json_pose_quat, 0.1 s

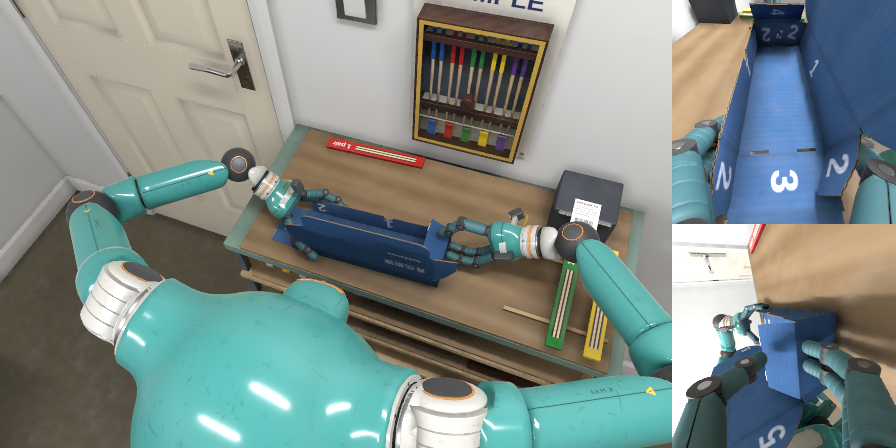R 432 -149 944, -4 90 -43, -6 -43 -90, 38, tips 0 -27 146, 12 28 147, -12 29 147. L 405 114 889, -4 -82 -57, -100 5 0, 116, tips 0 71 144, 12 -63 146, -12 -63 147. Base. Camera -128 -234 1855, 48 29 -83, 39 -92 -9
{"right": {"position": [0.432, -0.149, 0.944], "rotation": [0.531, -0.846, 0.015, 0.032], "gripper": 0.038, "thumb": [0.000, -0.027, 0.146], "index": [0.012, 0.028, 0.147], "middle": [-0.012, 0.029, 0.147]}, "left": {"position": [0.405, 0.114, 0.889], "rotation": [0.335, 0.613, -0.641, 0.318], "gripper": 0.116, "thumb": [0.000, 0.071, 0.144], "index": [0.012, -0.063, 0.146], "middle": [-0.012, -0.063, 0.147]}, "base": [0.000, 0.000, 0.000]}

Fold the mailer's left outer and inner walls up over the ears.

{"right": {"position": [0.432, -0.147, 0.940], "rotation": [0.503, -0.863, 0.012, 0.033], "gripper": 0.031, "thumb": [0.000, -0.024, 0.146], "index": [0.012, 0.023, 0.147], "middle": [-0.012, 0.024, 0.147]}, "left": {"position": [0.405, 0.112, 0.890], "gripper": 0.114, "thumb": [0.000, 0.069, 0.145], "index": [0.012, -0.061, 0.147], "middle": [-0.012, -0.061, 0.147]}}
